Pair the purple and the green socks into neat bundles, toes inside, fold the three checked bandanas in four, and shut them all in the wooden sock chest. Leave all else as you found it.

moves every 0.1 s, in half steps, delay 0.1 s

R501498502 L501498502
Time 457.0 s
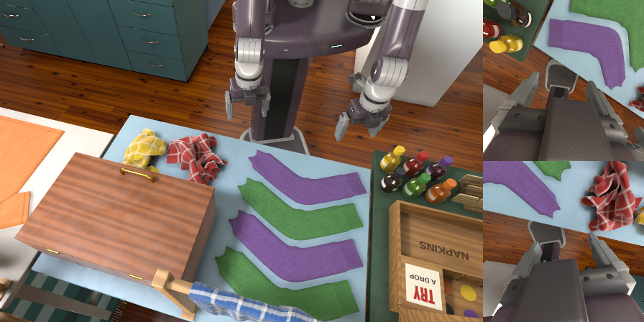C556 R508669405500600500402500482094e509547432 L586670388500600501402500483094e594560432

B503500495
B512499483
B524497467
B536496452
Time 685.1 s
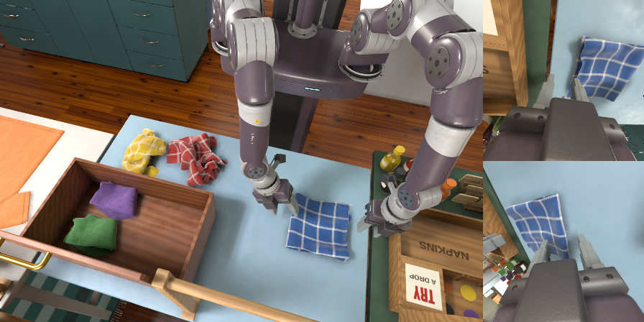C556 R542704341546588487415548521056e509589373 L593699327490599503404490525036e595579357

R525522492
R510510496500500497500
hold
hold
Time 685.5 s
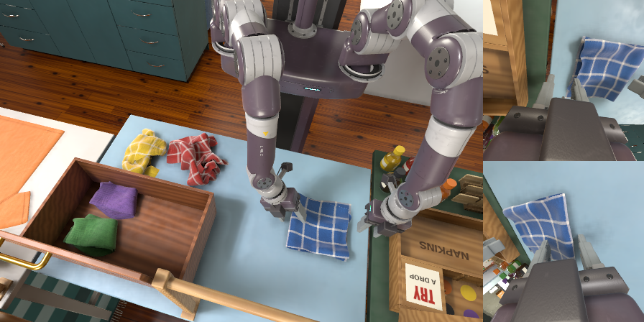C556 R545708339548587488416550522056e511593373 L593699327490599503404490525036e595579357

hold
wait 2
R497498503
hold
hold
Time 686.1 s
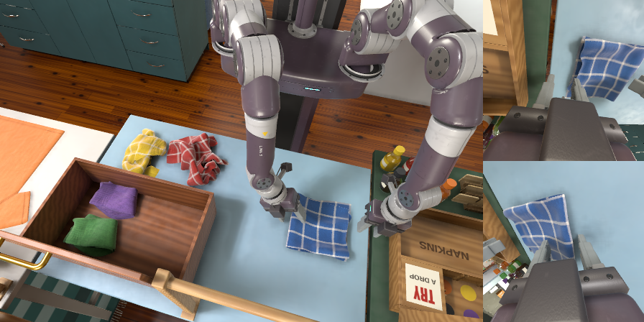C556 R545708339548587488416550522056e511593372 L593699327490599503404490525036e595579357

hold
R504504505
R510508505
R514512504
R514512504
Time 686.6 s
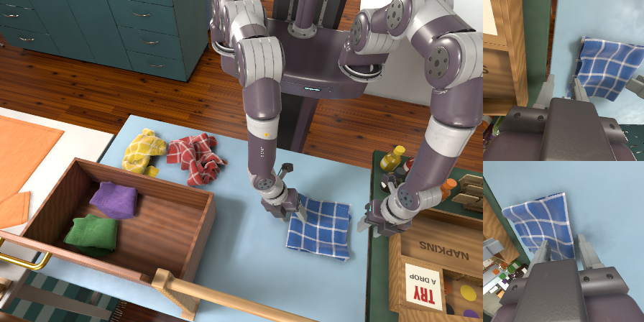C556 R547710340548587488416550522056e512595372 L593699327490599503404490525036e595579357

R508506503
hold
hold
hold
R500502503500500500493
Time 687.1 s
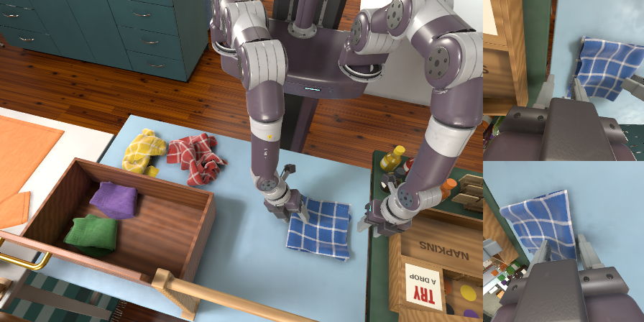C556 R548711340548587488416550522056e513596372 L593699327490599503404490525036e595579357

R501504502
R501504502500500500493
R503506500
R503506500499500498493
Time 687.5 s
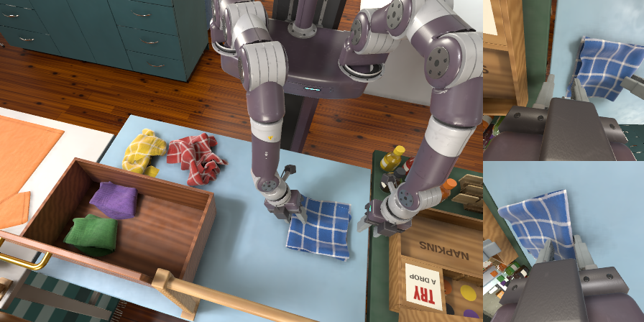C556 R548711340548587488416550522042e513597372 L593699327490599503404490525036e595579357

R503508500
R503506500500500500493
R504510499
R504506499499500498493
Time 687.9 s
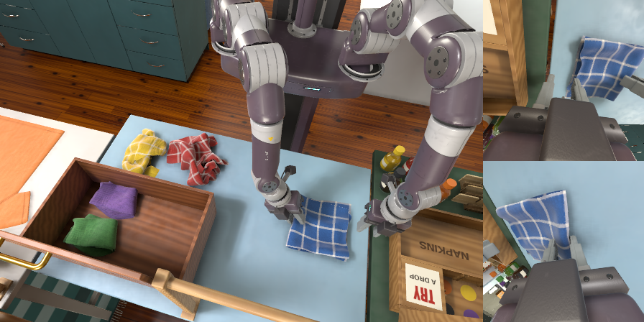C556 R549712340548587488416549522028e514598372 L593699327490599503404490525036e595579357

hold
R502502499497502500493
hold
R501500502499500498495
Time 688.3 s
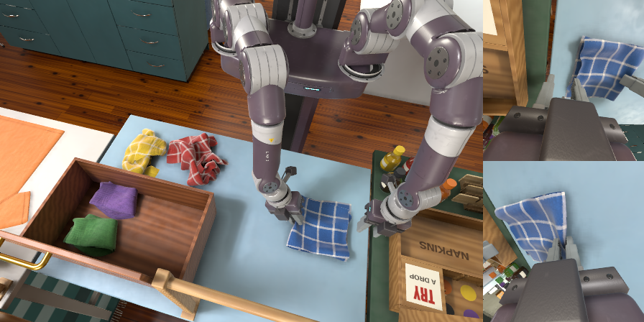C556 R549713340548587488416549522013e514599372 L593699327490599503404490525036e595579357

hold
R498498501500500500497
hold
hold
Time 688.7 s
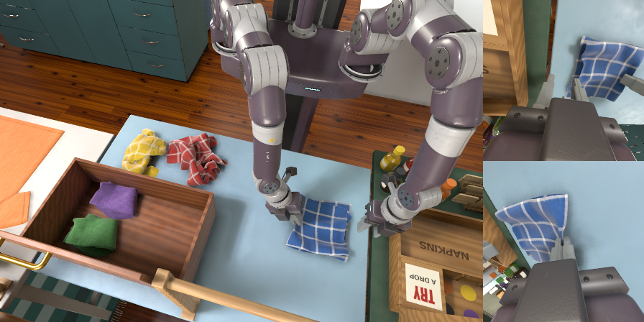C556 R549713339548587488416550522004e514599372 L593699327490599503404490525036e595579357

hold
R497490503500500500497
R497480503
R497464503500500503500
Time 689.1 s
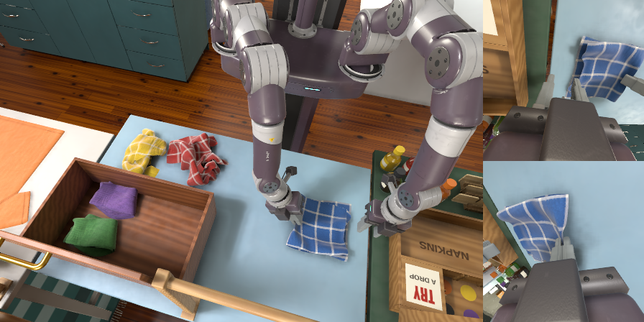C556 R549712339548587488416550522003e514598372 L593699327490599503404490525036e595579357

R498450501501500504504
R497440500501500504500
R496436501500500503500
R492436499500500503500
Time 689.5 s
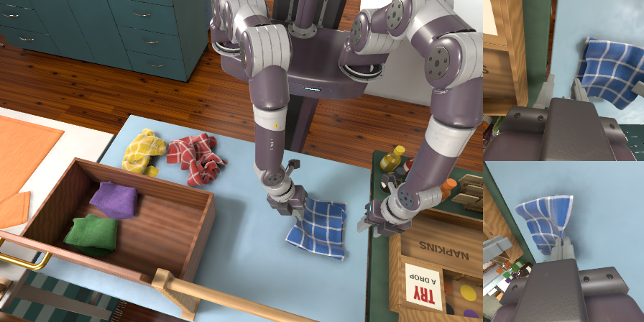C556 R549700339546588488415547522003e514586375 L593699327490599503404490525036e595579357

R490436498498500504500
R488434495
R485434495500500503500
R481438493500500503500
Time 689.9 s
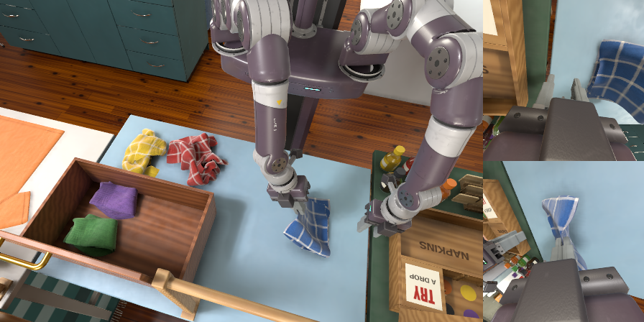C556 R546686338543589487414545522003e512574379 L593699327490599503404490525036e595579357

R479438491497500503500
R478440490497500503500
R478442490497498503500
R474444488497500503500
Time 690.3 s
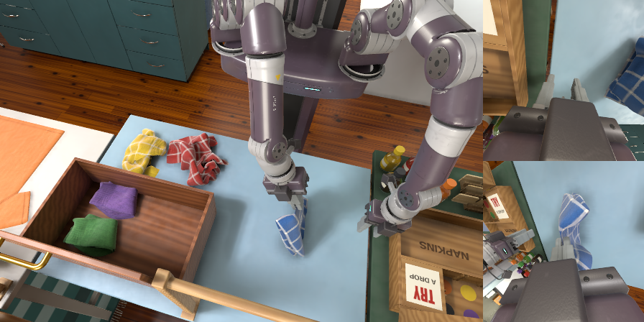C556 R542674335542590485413544521003e509566384 L593699327490599503404490525036e595579357

R470446489497500503500
R467446486497500503500
R463444485494500502500
R460446484494500502500
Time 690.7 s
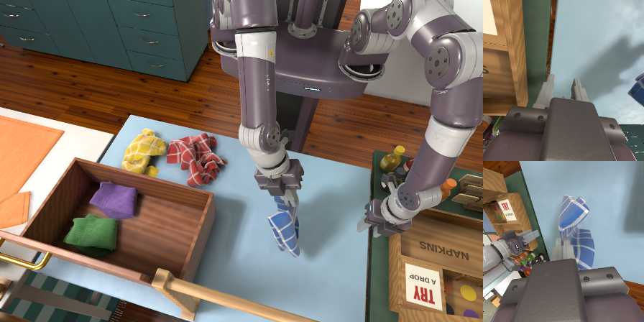C556 R535662332540590482412543520003e504559388 L593699327490599503404490525036e595579357

R459450483494500502500
R457450481
R453454483495500504500
R452458484494500502500
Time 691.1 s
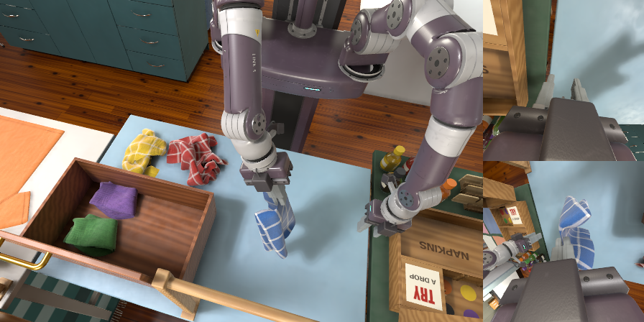C556 R526652327539590479411542518003e499554392 L593699327490599503404490525036e595579357

R452462484494500502500
R452464484
R450466482
R447468482498500501500
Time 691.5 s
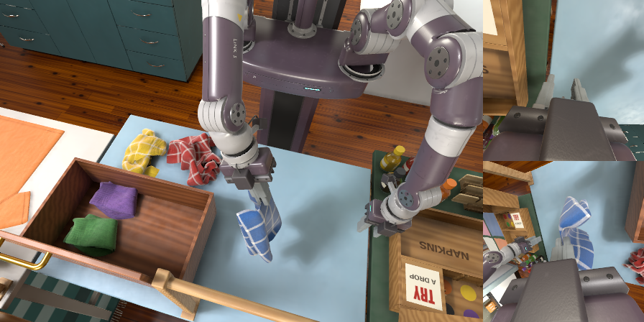C556 R516645323538590477411542517003e495553393 L593699327490599503404490525036e595579357

R445470482
R443470483497500500500
R442472485
R439474484498500501500
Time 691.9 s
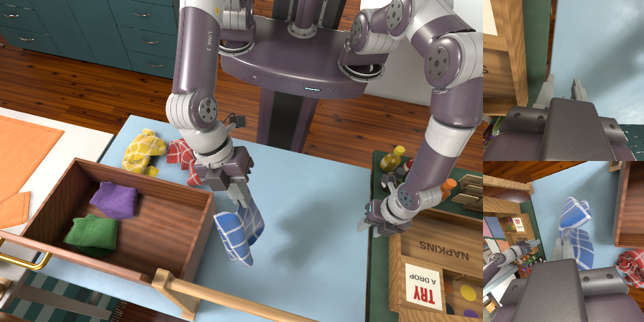C556 R504639318538589476411542516003e489553393 L593699327490599503404490525036e595579357

R437476486
R439480487498502501500
R438486490
R438492493496500501500
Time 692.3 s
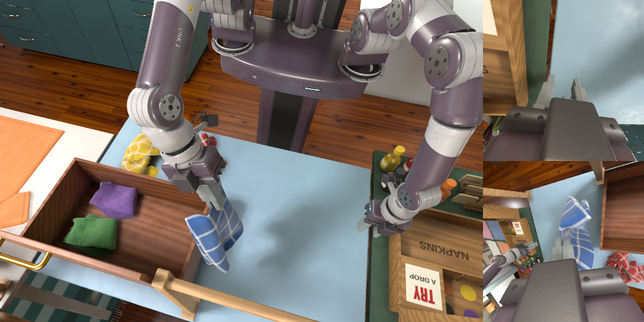C556 R493635315537589475411542516003e484555392 L593699327490599503404490525036e595579357

R438496496
R433504500500500500500
R429508501
R430516502
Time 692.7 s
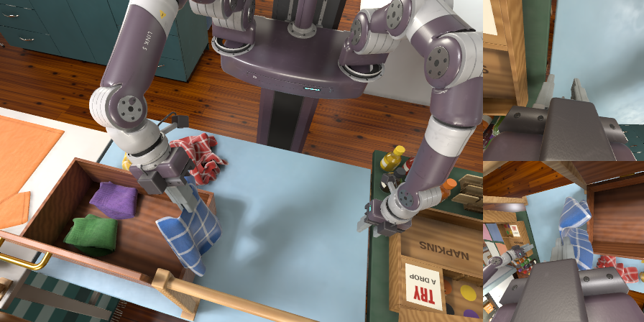C556 R477636313538589475411542516003e475560390 L593699327490599503404490525036e595579357

R436520505501500502500
R453524507
R467528508503500500500
R478540506
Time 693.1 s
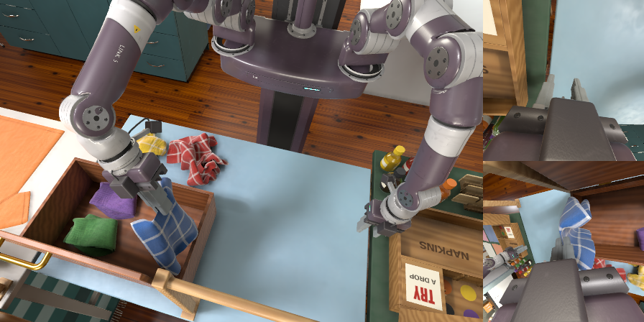C556 R466641314538590476411542516003e469565388 L593699327490599503404490525036e595579357

R485550505
R491560505
R494560505500500500500
R495548504
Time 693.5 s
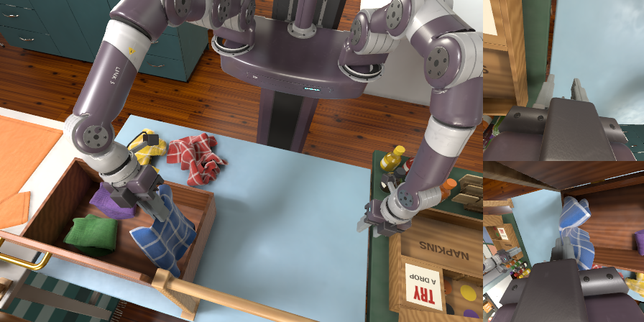C556 R464653314538590477411542516003e467571386 L593699327490599503404490525036e595579357

R497530503
R500514503
hold
hold
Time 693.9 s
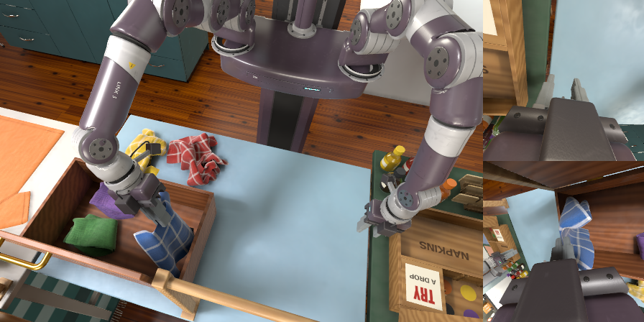C556 R464658314538590477411542517003e466573385 L593699327490599503404490525036e595579357

hold
hold
hold
hold
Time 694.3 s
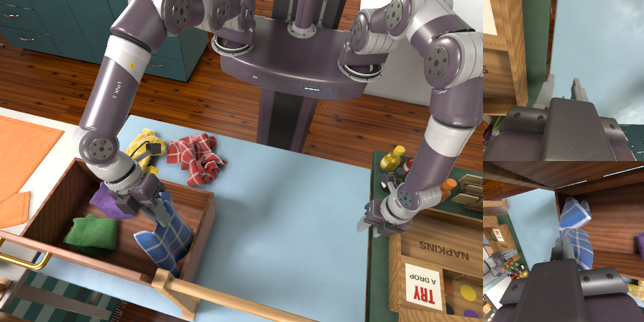C556 R464658314538590477411542517003e466573385 L593699327490599503404490525036e595579357

hold
hold
hold
hold
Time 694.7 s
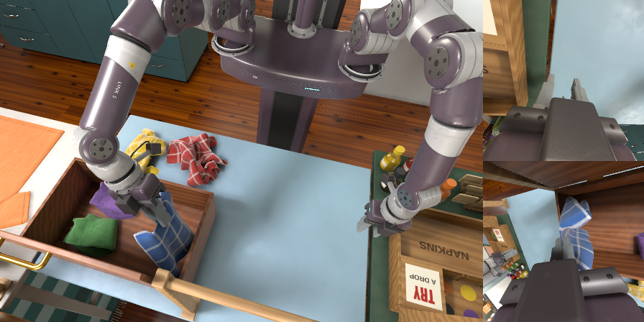C556 R464658314538590477411542517003e466573385 L593699327490599503404490525036e595579357

hold
hold
R503504503
R503514503
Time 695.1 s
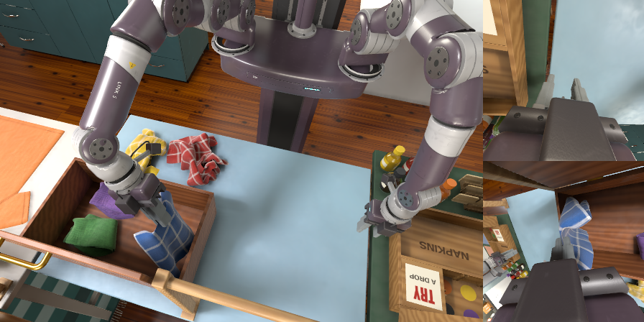C556 R464658314538590477411542517003e466573385 L593699327490599503404490525036e595579357

R505528503
R505538503
R503544503
R498544504
